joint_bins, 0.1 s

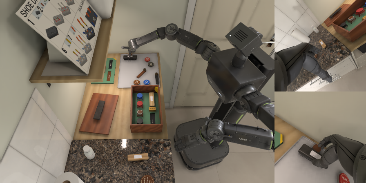R joints 106 61 -132 60 71 -74 118, 524 -634 64, 17 -6 -98, -32 -95 0, 44, tips 13 11 104, 20 68 105, 6 68 105, -8 34 55, -18 33 50. L joints -16 117 17 124 91 -43 36, 468 283 191, 0 0 -100, -97 25 0, 81, tips 13 10 103, 18 -89 104, 3 -90 105, -11 -90 102, -24 -88 86. Torso joints 734. Base. Camera 780 581 1088, -15 -61 -78, -96 28 -3

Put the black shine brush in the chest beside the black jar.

124 126 129 125 130 130 127 139 128 128 128 128 128 128 128 128 128 128 128 128 128 128 128 128 128 128 128 128 128 128 255 128 128 128 128 128 128 128 128 128 128 128 128 128 128 128 128 128 128 128
